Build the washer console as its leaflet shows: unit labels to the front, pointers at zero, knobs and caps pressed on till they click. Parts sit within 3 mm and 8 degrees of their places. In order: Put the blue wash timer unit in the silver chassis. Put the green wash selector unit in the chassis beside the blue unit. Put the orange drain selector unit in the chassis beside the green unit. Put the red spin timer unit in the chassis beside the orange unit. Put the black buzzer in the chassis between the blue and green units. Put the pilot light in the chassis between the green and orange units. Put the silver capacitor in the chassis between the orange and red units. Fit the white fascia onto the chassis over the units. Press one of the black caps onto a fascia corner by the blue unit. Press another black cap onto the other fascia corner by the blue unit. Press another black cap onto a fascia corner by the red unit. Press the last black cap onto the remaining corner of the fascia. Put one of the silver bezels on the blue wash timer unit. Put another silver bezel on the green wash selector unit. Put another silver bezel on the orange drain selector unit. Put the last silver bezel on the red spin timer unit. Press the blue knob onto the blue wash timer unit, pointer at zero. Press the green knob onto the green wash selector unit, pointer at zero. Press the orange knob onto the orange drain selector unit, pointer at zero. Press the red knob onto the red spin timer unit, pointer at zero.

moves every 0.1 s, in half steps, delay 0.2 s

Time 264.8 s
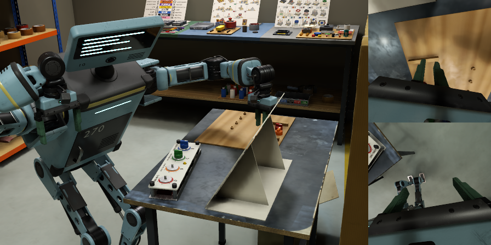C522 R401630557500600500431500428109e336611537 L574676671500600500428500570021e531631735

L570520542501474498500
L551516528501482498500
L530512516501490498500
L513506505501496498500
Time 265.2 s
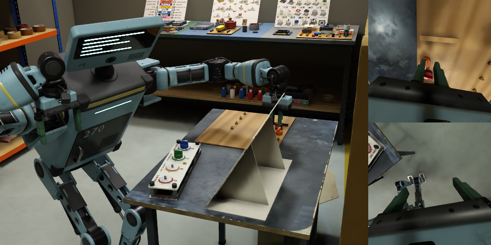C522 R401630557500600499431500428109e336611537 L590681681499600499416500554021e532633732

hold
L500500500
hold
L500502500
L500510500500498500500
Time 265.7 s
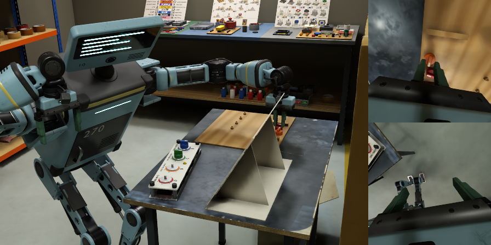C522 R401630557500600499431500428109e336611537 L593682682500600500414500551021e533633731

L501520498e499498502
L501524498500498500500
L500518500
L500510500
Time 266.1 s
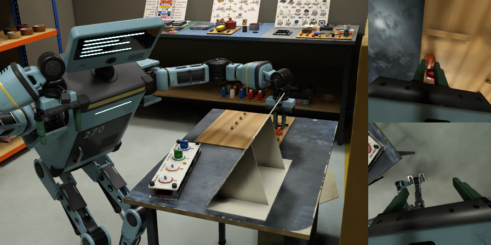C522 R401630557500600500431500428109e336612537 L593685682500600500414500551021e533633731

hold
hold
L500500500500500500479
hold
hold
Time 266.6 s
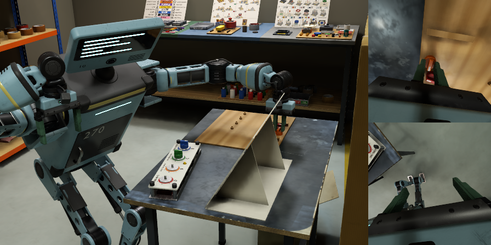C522 R401630557500600499431500428109e337612537 L593687682500600500413500550021e533634731

hold
L498498499
L491486495500502500500
L482474487500506500500
L457468466500516500500
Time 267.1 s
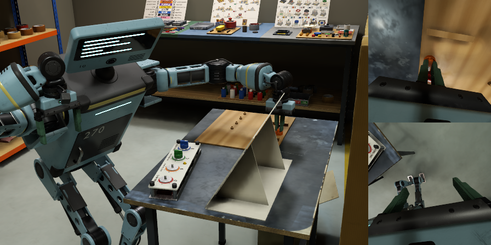C522 R401630557500600500431500428109e336612537 L593687682500600500413500550009e533634731

L432472448500524500500
L420476440499526502500
L419480437499528502500
L417484436499528502500
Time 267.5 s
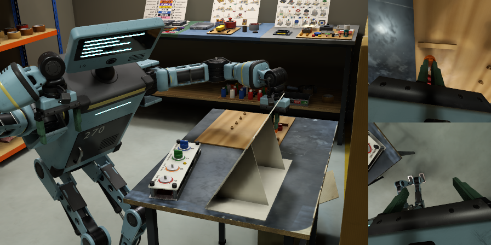C522 R401630557500600500431500428109e336612537 L584681675501600500419501559009e532632733

L415486437499528502500
L413488437499528502500e507490477
L415490437500528500500e509488471
L415490437500530500500
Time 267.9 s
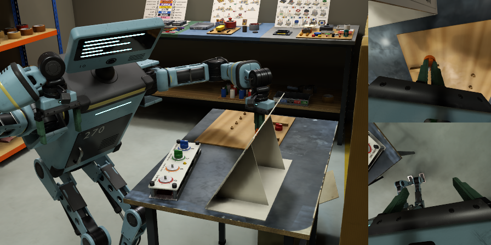C522 R401630557500600500431500428109e337612537 L566677662500600499434501575009e532632731

L415492437499530502500
L415488436499528502500
L415492437500528500500
L415492436500528500500e510492440
